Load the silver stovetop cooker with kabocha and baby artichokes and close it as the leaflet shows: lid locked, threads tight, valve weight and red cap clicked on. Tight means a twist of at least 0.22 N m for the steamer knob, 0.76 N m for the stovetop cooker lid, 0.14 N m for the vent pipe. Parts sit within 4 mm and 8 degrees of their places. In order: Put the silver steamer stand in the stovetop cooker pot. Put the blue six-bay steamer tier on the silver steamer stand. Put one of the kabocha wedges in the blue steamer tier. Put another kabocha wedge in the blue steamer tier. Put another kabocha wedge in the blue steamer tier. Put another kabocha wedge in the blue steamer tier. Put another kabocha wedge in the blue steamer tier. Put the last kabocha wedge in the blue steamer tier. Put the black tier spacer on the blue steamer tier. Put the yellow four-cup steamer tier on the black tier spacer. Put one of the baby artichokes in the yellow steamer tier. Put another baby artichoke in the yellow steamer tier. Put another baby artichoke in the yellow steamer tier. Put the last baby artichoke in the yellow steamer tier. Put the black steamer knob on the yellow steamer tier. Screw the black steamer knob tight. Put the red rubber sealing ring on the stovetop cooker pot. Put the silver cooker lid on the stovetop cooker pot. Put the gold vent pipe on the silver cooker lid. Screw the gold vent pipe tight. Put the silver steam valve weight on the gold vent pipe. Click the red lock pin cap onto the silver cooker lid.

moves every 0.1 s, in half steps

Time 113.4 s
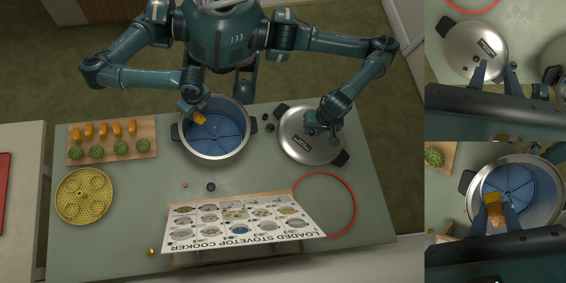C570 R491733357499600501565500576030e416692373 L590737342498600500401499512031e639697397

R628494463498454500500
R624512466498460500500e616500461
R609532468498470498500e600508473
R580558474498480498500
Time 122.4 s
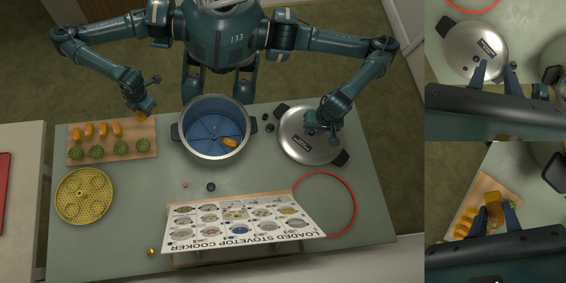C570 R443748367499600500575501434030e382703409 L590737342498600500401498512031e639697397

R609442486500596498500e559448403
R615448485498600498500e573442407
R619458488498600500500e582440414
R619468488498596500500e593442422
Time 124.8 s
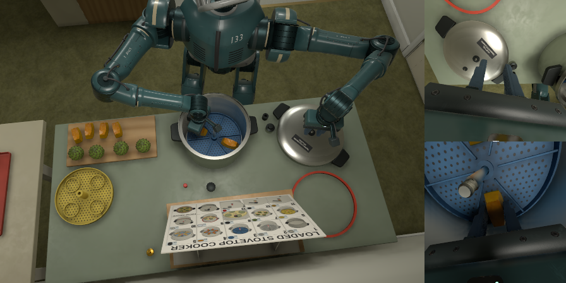C570 R491781362500600500459500409030e419705369 L590737342498600500401498512031e639697397

R500522500
R502512500
hold
R500502500500500500510
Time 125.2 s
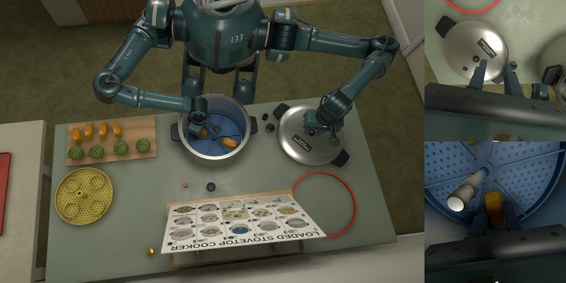C570 R491783362500600500460500409030e420707369 L590737342498600500401498512031e639697397

R500500500500500500509
hold
hold
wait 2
R498478500
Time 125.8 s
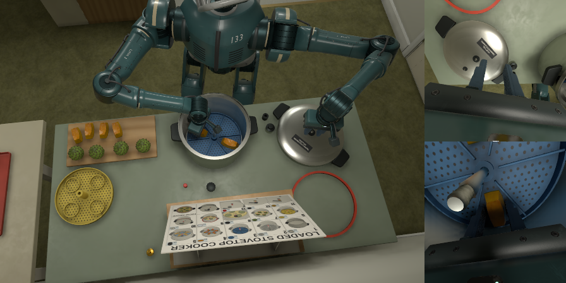C570 R491783362500600500460500409039e420707369 L590737342498600500401498512031e639697397

R498452500
R500422500
R500404500
R500394500e492440515
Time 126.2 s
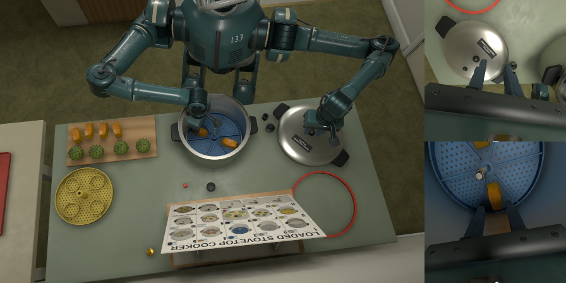C570 R491765362500600500460500409039e418699370 L590737342498600500401498512031e639697397

R498392500e494440517
R496394499e493446519
R490400501502502500504e491454521
R466422501502508500500e472466530
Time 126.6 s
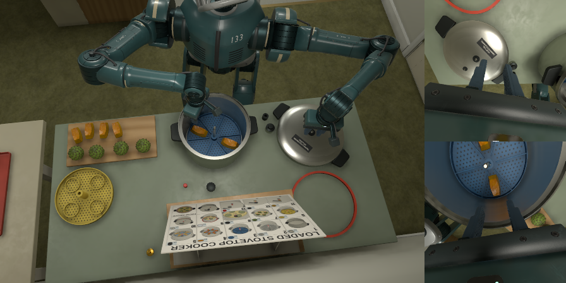C570 R489743362500600500459500409043e416688375 L590737342498600500401498512031e639697397

R435448501500514500500
R401480501500524500500
R379508502500532500500
R370530503502538500500
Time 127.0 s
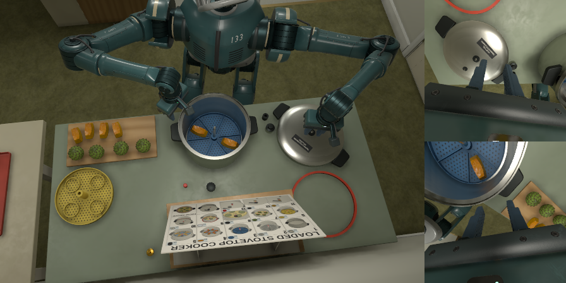C570 R468741362501600500442500418043e400688387 L590737342498600500401498512031e639697397

R370542503500542502500
R372550503500542502500e424542599
R374554503500542502500
R374556503500542500500
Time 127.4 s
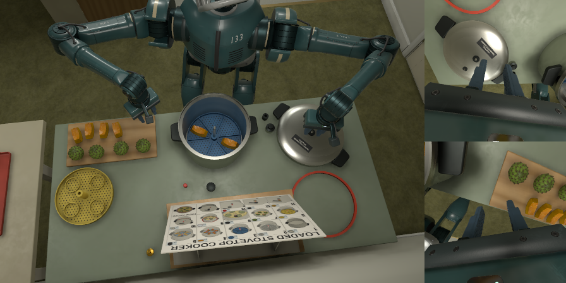C570 R441751363501600500420501440043e384698408 L590737342498600500401498512031e639697397

R377558502500542500500
R379560502500540502500
R383560502500536502500
R397554502500526502500
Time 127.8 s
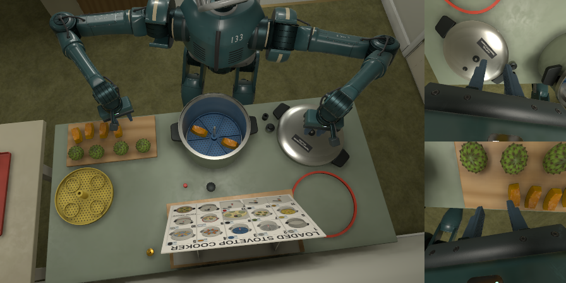C570 R415764364501600500406501465043e377707427 L590737342498600500401498512031e639697397

R415544501500516502500
R439532500
R460520499
R482510500500500500500
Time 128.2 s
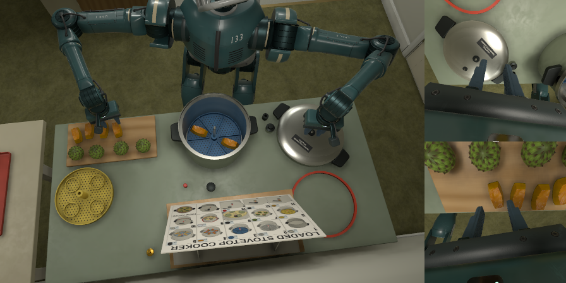C570 R404770364501600500405500469043e376710434 L590737342498600500401498512031e639697397

hold
hold
hold
R502516500500496502500
R502536498500492502500
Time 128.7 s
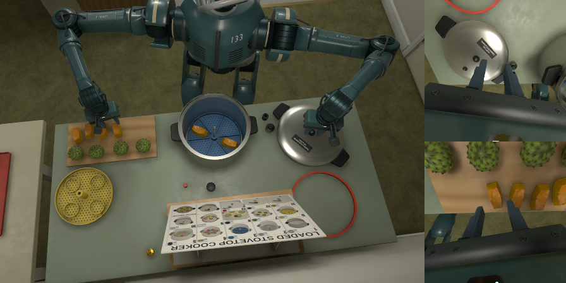C570 R404771364500600500405500468043e376710434 L590737342498600500401498512031e639697397

R502558498500492500500
R502566500
R502558502
R500542500
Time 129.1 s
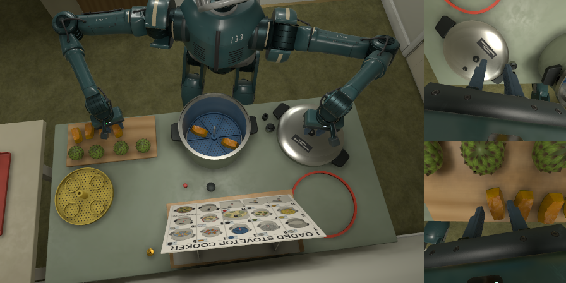C570 R404784364500600500406500465043e376712431 L590737342498600500401498512031e639697397

R500524500e499498494
R500514500e499496496
Re498498498
hold
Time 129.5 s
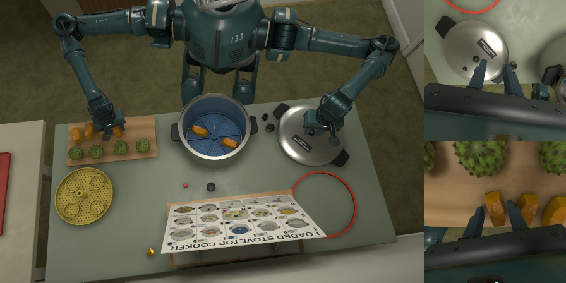C570 R404787364500600500406500465043e376712430 L590737342498600500401498512031e639697397

hold
hold
R500500500500500500478
hold
hold
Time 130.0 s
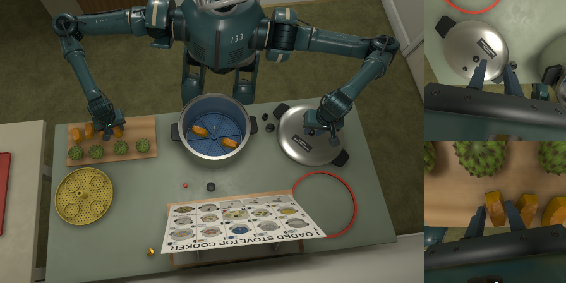C570 R404787364500600500406500465034e376712431 L590737342498600500401498512031e639697397

hold
hold
hold
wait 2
R500476500
